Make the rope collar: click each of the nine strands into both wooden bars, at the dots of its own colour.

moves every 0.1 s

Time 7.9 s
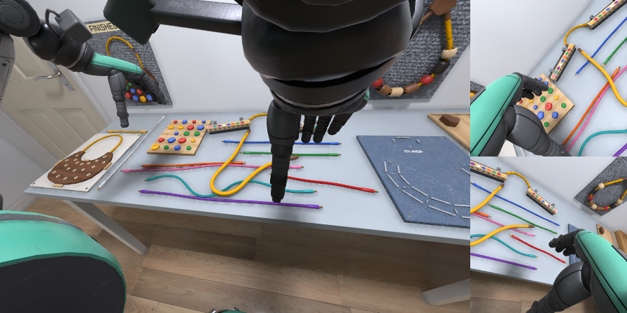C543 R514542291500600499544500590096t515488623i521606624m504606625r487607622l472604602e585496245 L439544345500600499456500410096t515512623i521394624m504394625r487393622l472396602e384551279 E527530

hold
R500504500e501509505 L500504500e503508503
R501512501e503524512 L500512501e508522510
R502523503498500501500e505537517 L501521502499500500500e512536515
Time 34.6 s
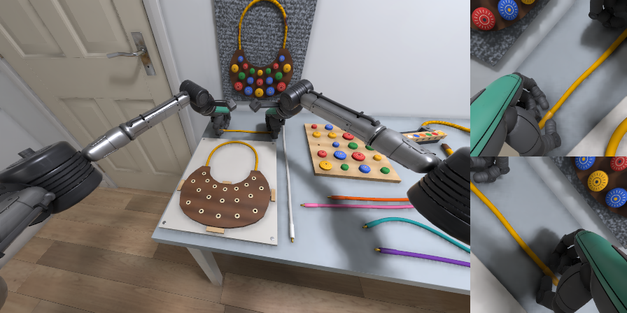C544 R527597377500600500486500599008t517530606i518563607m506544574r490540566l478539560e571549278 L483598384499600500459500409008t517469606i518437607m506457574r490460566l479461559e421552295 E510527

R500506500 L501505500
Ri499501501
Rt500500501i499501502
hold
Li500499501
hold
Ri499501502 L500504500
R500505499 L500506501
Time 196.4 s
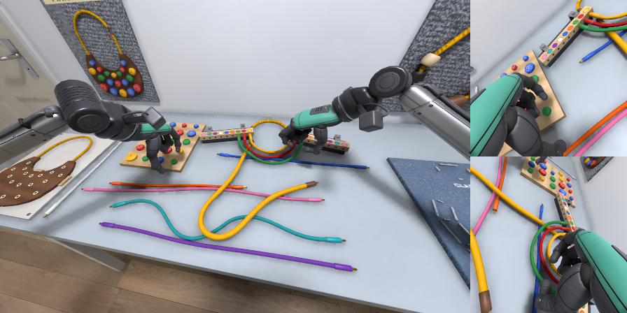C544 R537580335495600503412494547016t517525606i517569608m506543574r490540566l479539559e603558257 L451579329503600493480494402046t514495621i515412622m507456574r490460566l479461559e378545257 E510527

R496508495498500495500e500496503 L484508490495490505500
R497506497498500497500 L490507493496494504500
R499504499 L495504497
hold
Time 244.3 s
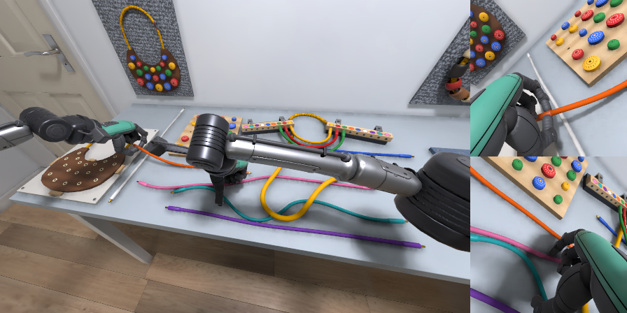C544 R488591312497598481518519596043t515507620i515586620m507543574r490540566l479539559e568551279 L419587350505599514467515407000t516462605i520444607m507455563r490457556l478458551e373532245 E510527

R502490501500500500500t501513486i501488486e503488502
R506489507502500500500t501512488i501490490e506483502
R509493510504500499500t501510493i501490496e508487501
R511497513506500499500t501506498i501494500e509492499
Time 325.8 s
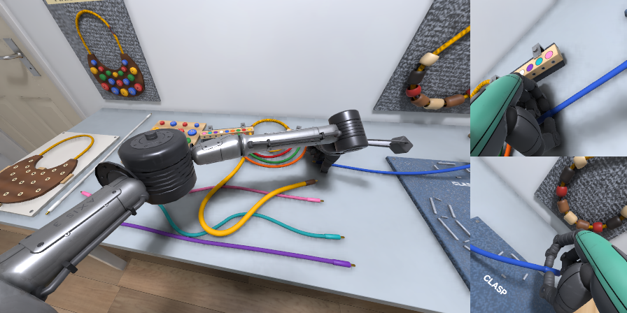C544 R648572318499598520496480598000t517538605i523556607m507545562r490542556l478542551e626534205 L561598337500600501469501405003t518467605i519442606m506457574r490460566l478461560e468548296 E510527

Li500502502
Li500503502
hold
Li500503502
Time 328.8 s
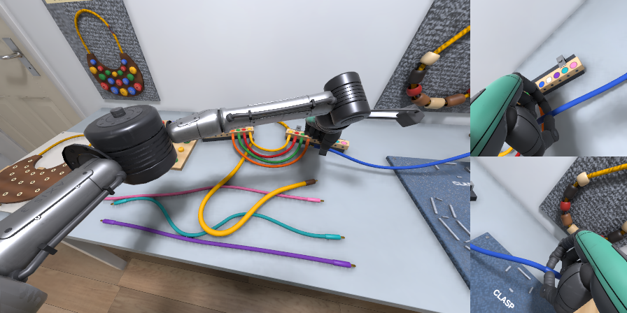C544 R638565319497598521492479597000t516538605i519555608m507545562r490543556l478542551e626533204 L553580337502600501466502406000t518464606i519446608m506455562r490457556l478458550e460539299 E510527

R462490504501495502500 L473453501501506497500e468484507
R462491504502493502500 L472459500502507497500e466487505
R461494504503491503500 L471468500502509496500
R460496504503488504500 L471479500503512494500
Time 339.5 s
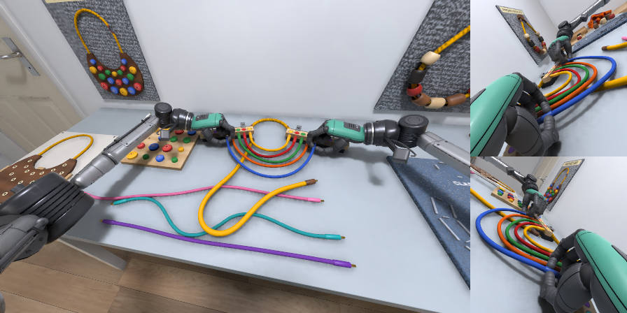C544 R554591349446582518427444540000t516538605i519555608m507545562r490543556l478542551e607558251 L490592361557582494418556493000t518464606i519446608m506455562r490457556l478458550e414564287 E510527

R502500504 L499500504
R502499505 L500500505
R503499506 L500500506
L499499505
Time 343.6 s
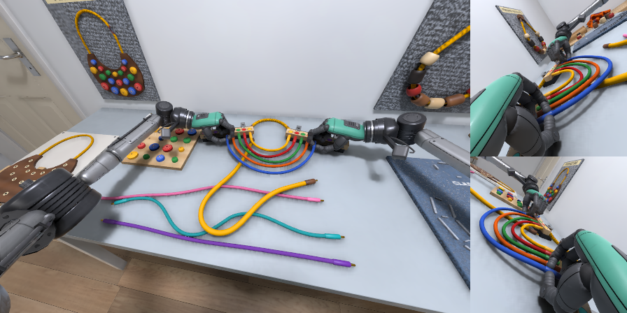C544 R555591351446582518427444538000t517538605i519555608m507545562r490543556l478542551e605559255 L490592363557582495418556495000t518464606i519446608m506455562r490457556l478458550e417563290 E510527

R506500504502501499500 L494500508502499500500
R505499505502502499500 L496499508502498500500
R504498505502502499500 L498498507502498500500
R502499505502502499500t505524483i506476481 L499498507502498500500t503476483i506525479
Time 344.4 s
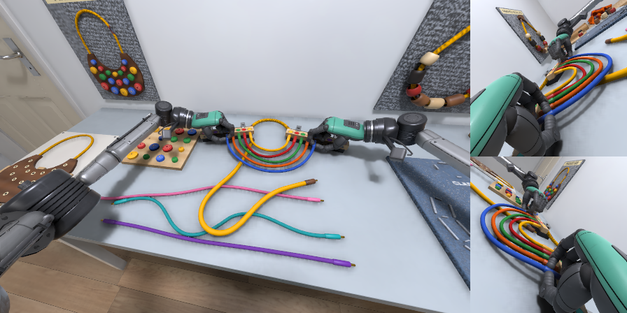C544 R556591353449583523426444537000t517538606i519555609m507545562r490543556l478542551e606559254 L490592365557582500418557496000t520463606i519446609m506455562r490457556l478458550e417564289 E510527

R505502503 L495502505502498501500
R506501503501502499500 L494501505502498501500
R507500503501502499500 L494500505
R506499504502502499500 L495500506501498500500
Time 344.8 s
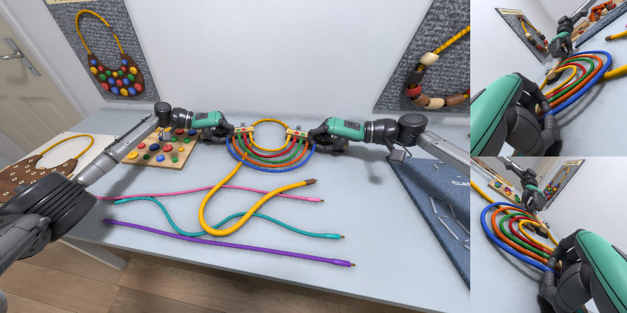C544 R556591353450583525426444537000t517538606i519556609m507545562r490543556l478542551e607559253 L490592365556583503417556497000t519463606i519446609m506455562r490457556l478458550e415564288 E510527

R505499505502502499500 L497500506501498500500
hold
hold
hold
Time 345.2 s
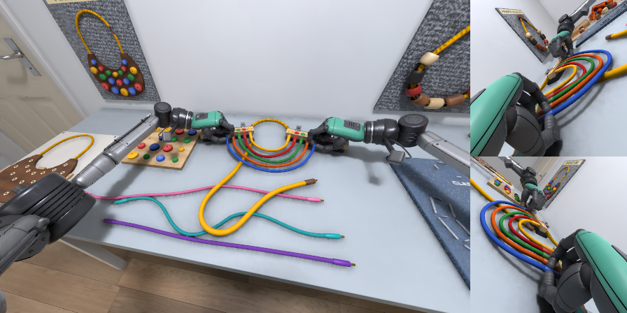C544 R556591353451583527426444537000t518538606i519555609m507545562r490543556l478542551e607559252 L490592365556583504417556497000t519463606i519446609m506455562r490457556l478458550e415565288 E510527

R502500502t503522486i505478484r500500499l500500499 L498500503t501479486i505523482r500500499
R500500500500500500500t502518489i504482487m500500499 L500499500500500500500t500483489i504519486m500500499r500499499
R500500499t502513493i503486491r500501498 L500499499t500487493i503516490
R500500499t502511494i503488492 L500500498t500489494i503513492
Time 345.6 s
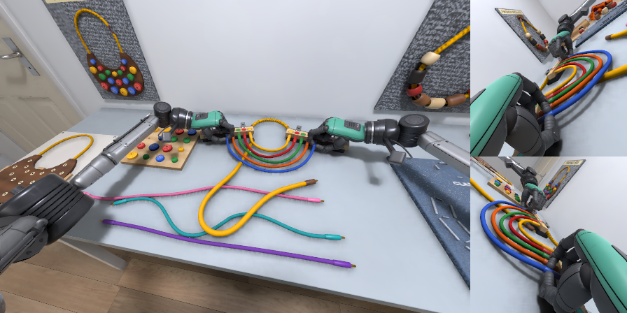C544 R556591352451583527426444537000t517538606i518555609m507545562r490544555l478542550e607559251 L490592364556583504417556497000t519464606i519446609m506455561r490456555l478458550e414565287 E510527

R500500499t502507496i502492495m500499502r500499502l500499501 Lt500493496i502508494m500501503r500501502l500501501
Rt501500499i501500497m500498507r500498504l501499503 Lt499499499i500499497m500502508r500501503l501501503
Rt501495500i500506499m500497509r500497507l501498505 Lt499503500i499493499m500501507r500504507l500501506
Rt500494500i499507499m499500510r500498508l501498508 Lt499504500i498492499m500502508r500502506l501502505
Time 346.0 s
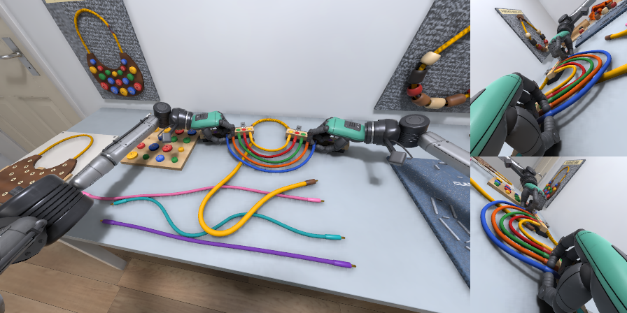C544 R556591352451583527426444537001t518535606i519559608m507542569r490541560l479540554e608559251 L490592364556583504417556497002t518465606i518442608m506457569r490459560l478460555e414565287 E510527

Rt500494501m499500506 Lt499505501i498493500m500500506l500501503
Rt500497501i499502500m500501504r500500504 L500499500t500503500i500497500r500500502l500500502
Rt500500501 Lt500501500r500500502l500500502
Rt500501500 Lt500499500i500501500
R501497499r500500501 L498496499r500500502l500500502
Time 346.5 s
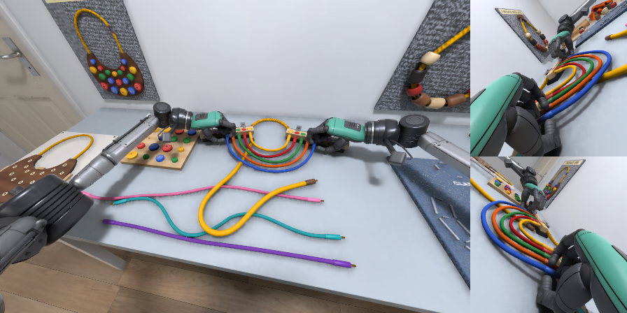C544 R556591352451583527426444537007t518531607i518563608m506543574r490540565l479539559e608559251 L490592364556583504417556497007t517469606i518437608m506457574r490460564l478461558e414565287 E510527

R503493496 L496493498r500500502l501500501
R504485490e510490491 L493485492l501500501e485493495
R503479484 L491480486500499500500
R500479482499501499500 L487479482499495500500
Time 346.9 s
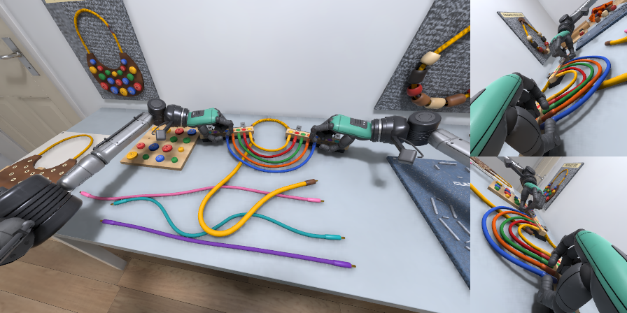C544 R557587349451583527426444537006t518532607i518563608m507543574r490540566l479539559e611556247 L487587361556583505417556496006t517468607i518437608m506457574r490460566l479461559e408563285 E510527

R496483483498502498500 L485484481498491500500
R495490489497503498500 L482490484497486501500
R495495495497503497500 L481496488496482501500
R495499498497503497500 L480499491496480500500
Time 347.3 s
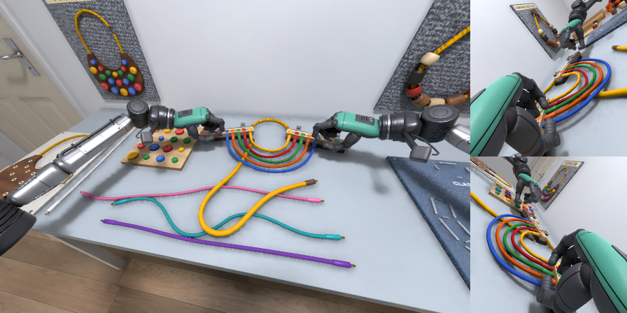C544 R555582344455585526425448541006t518532607i518563608m507543574r490540566l479539559e615553243 L481583355553584512419555479006t517468607i518437608m506457574r490460566l479461559e395561275 E510527

R494498499497504497500 L480499491496480500500
R495498499497504497500 L479499491496480500500
R495498499497504496500 L480499491496479501500
R494498498497504496500 L480500492496479501500
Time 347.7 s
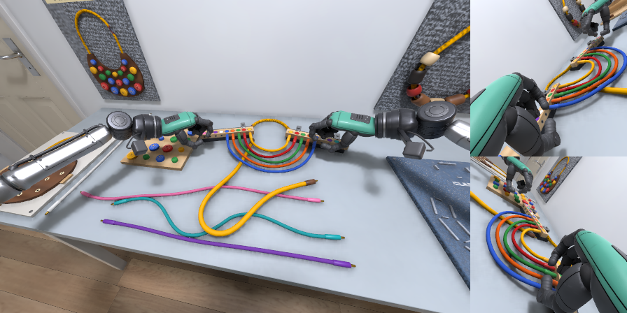C544 R553582343460588524425453547006t518532607i518563608m507543574r490540566l479539559e616550243 L472583352548585522428552454006t517468607i518437608m506457574r490460566l479461559e383553264 E510527

R494498498497504497500 L480499492496479501500
R494498499497504497500 L480500492495480501500
R495499499497504496500t500497500i500502500 L480499492495480500500t500503500i500498500
R495498499497504496500t499493501i499506500 L481499493496480500500t500507501i499494500
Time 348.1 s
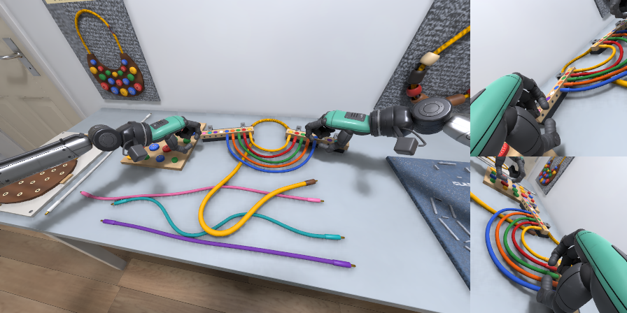C544 R551581343466591523426459553007t518531607i518563608m507543574r490540566l479539559e616548243 L464583349540587529444548433007t517468607i518437608m506457574r490460566l479461559e377543255 E510527

R495499499497504497500 L481498492496480500500
R495497499497504497500t500496500 L481498492496480501500t500504500
R495497498497503497500t500499499 L480498492496479501500
R495497498497503496500 L480498493496479501500
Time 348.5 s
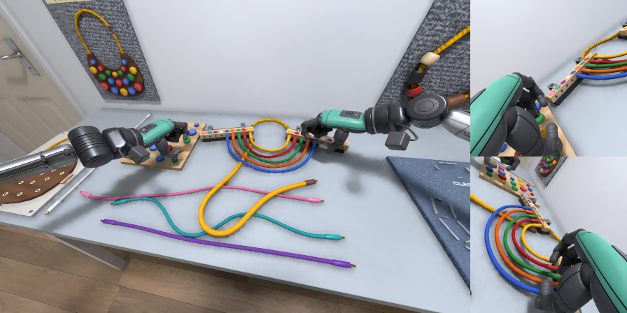C544 R550581342471593520427465559016t517525607i517569608m506543575r490540566l479539559e616545244 L456582346530589534464544418015t517474607i517431608m506457574r490460566l479461559e374538249 E510527

R494498499496504496500 L481498493496479500500
R494497499496504496500 L482497492496479500500
R495497499497504497500e499489504 L481498492496479501500
R495497498497504497500 L481498491496479501500
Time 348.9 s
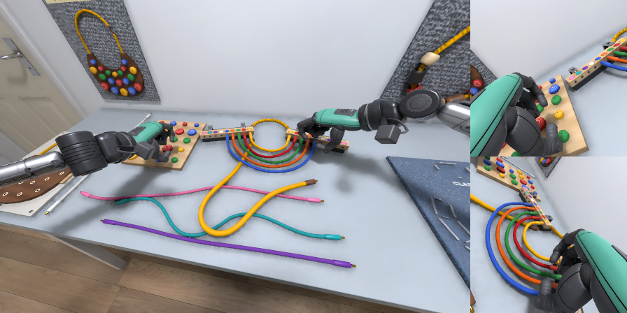C544 R547580342477596517429471564016t517526606i517569608m506543575r490540566l479539559e616542246 L448581343520591536489539408016t517474607i517431608m506457574r490460566l479461559e373535246 E510527

R495497499497504496500 L481498491496479501500
R494497498497504496500 L481498492496479501500
R494497499497504496500 L482499493496480501500
R495497499497504497500 L482499492495480501500
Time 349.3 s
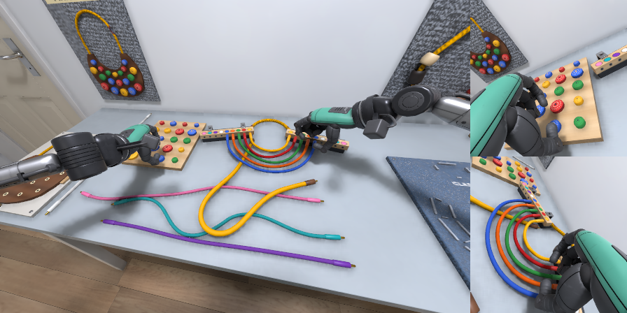C544 R546579341483597514432478569016t517526606i517569608m506543575r490540566l479539559e615538247 L440581340508593535516534407016t517474607i517431608m506457574r490460566l479461559e373534246 E510527

R495498499496504497500 L481498492495479501500
R495497499497504497500 L481498492495479500500
R494497499497504496500 L482499492496480500500
R495497498497504496500 L482499492496480501500
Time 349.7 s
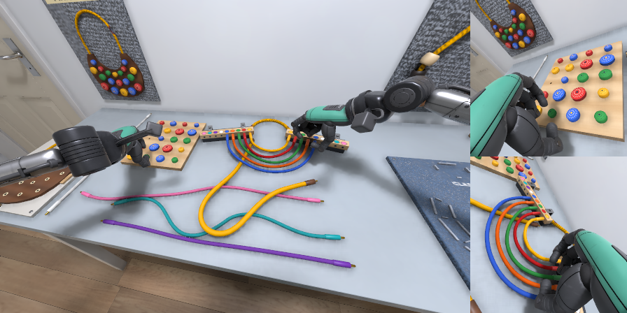C544 R544579341488599510435484574016t517526606i517569608m506543575r490540566l479539559e614536250 L431580337498595531542528414016t517474607i517431608m506457574r490460566l479461559e374537248 E510527

R495497498497504496500 L482499492495480501500
R495497499497504496500 L481499492495479501500
R494497499497504497500 L481499493495479501500
R494500499496504497500 L481501493496479501500e504505512
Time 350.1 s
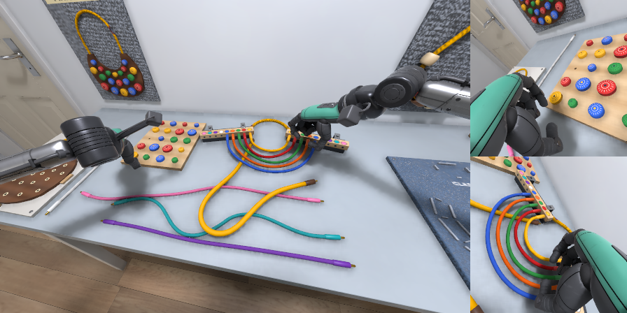C544 R542578340493600506438491578016t517526606i517569608m506543575r490540566l479539559e612534252 L423580333490597523565524428016t517474607i517431608m506457574r490460566l479461559e375541253 E510527

R494503499497504497500 L480504492496480501500e505506510
R494508499497504496500 L478507491496480501500e504506507
R494510498497503496500 L478511491495480501500e503506506
R495511498497502497500 L482510493496484501500
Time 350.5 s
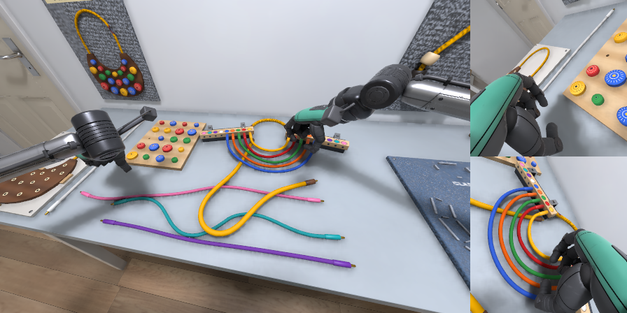C544 R540580339499600502442498582016t517526606i517569608m506543575r490540566l479539559e610533255 L415583329483598514582521447016t517474607i517431608m506457574r490460566l479461559e377542256 E510527

R497507500498502498500 L488507495497489501500
R498504500 L494504497499494500500
hold
hold
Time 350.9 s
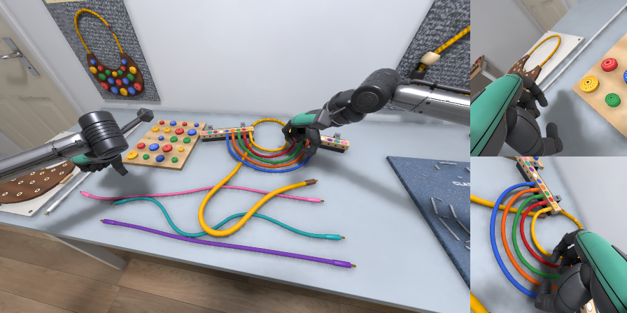C544 R539582339500600500444500583016t517526606i517569608m506543575r490540566l479539559e609533256 L411585328482598510587521456016t517474607i517431608m506457574r490460566l479461559e377543256 E510527

L500499500
hold
B498501500
B491506500
B480514500
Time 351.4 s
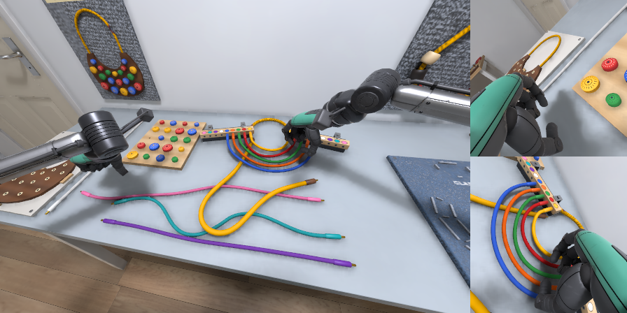C544 R538583339500600500444500583016t517526606i517569608m506543575r490540566l479539559e608533256 L411585328482598509587521456016t517474607i517431608m506457574r490460566l479461559e376543256 E510527

L498499498500500500500 B468523500
B459528500
B455531500
B457530500
